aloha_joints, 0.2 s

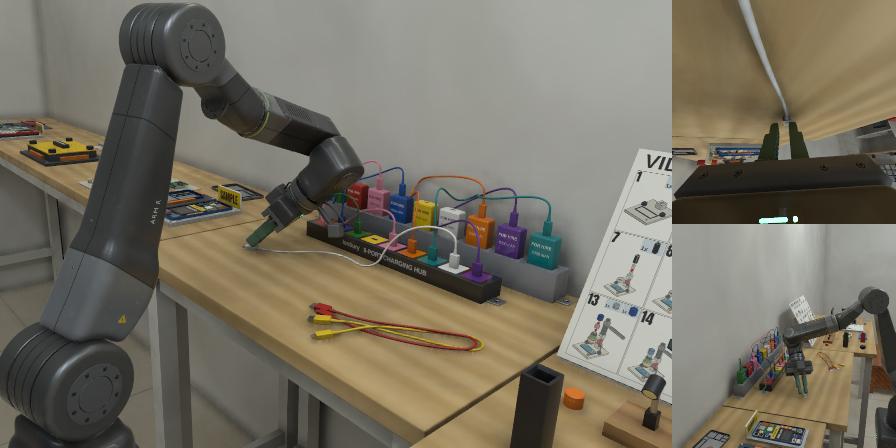R joints -13 32 75 44 88 67, 486 209 23, -34 63 -70, -88 -48 0, 14. Torso joints 226. Base. Camera -130 -672 385, 65 70 -29, 74 -67 4
[-0.230, 0.562, 1.305, 0.759, 1.544, 1.171, 0.12, 0.226, 0.000, 0.000, 0.000]

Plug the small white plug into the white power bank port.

[-0.234, 0.565, 1.303, 0.754, 1.541, 1.177, 0.13, 0.226, 0.000, 0.000, 0.000]
